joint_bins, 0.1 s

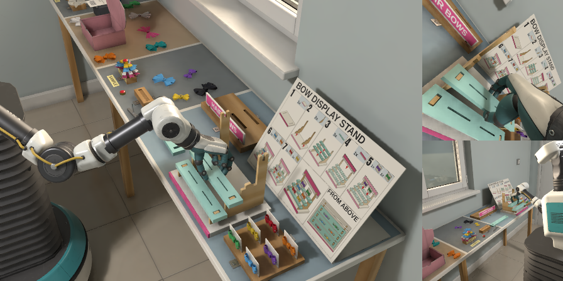R joints 49 40 76 30 -76 -16, 611 -560 849, 5 -26 -97, 100 0 5, 37, tips 14 17 124, 23 69 126, 6 70 126, -10 43 56, -22 42 51. Torso joints 207. Base. Camera 180 -1372 1735, 35 68 -64, 89 -46 0

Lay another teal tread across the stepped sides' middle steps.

128 128 128 128 128 128 62 129 122 129 128 130 129 128 130 129 128 128 128 128 128 128 128 128 128 128
